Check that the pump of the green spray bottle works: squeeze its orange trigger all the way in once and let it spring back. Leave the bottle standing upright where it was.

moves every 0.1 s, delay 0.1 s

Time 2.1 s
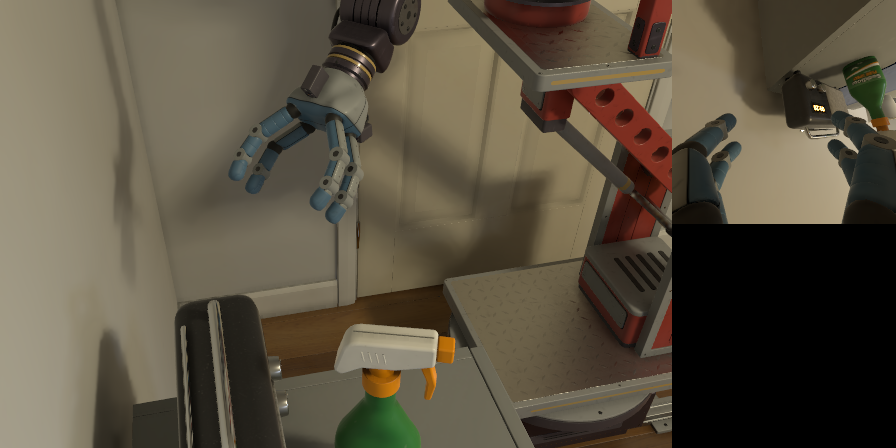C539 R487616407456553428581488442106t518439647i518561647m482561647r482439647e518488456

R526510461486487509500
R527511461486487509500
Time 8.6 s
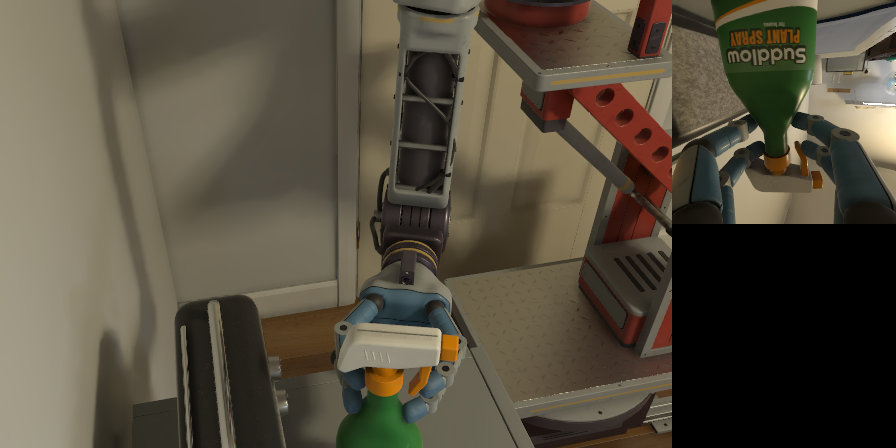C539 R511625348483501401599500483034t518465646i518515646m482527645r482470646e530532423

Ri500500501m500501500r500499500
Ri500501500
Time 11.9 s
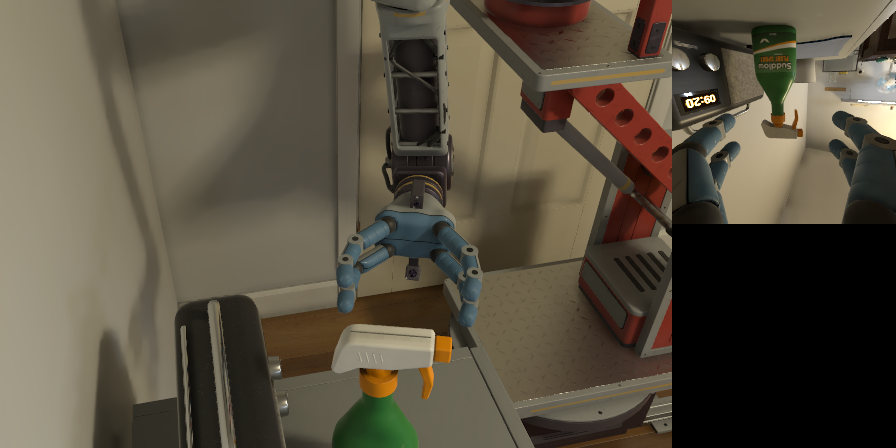C539 R517625379483500401599500483109t518438646i518562646m482562647r482438647e520532429

hold
hold
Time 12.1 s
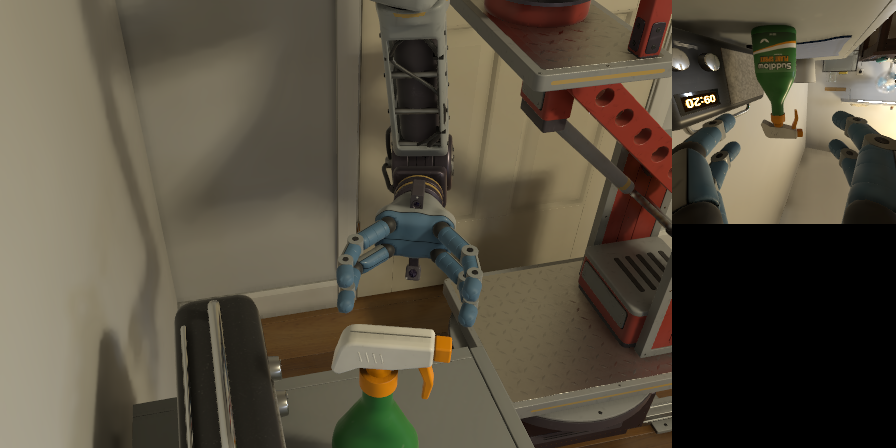C539 R517625379483500401599500483109t518438646i518562646m482562647r482438647e520532429

hold
hold
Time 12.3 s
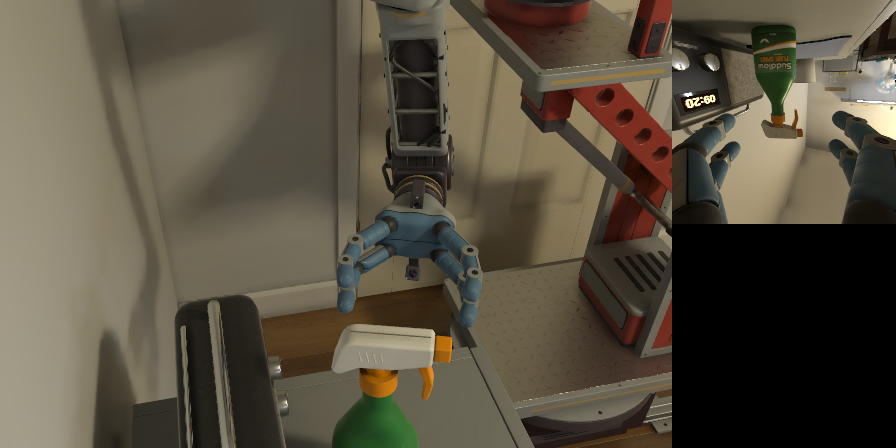C539 R517625379483500401599500483109t518438646i518562646m482562647r482438647e520532429

hold
hold
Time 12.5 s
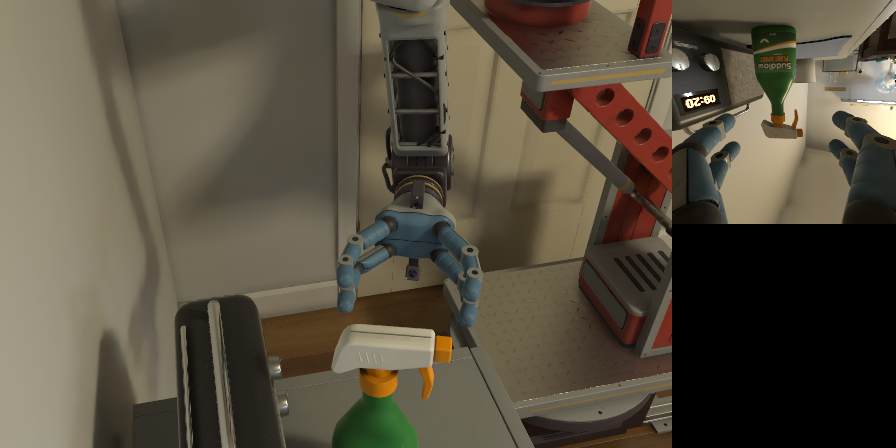C539 R517625379483500401599500483109t519438646i518562646m482562647r482438647e520532429

done
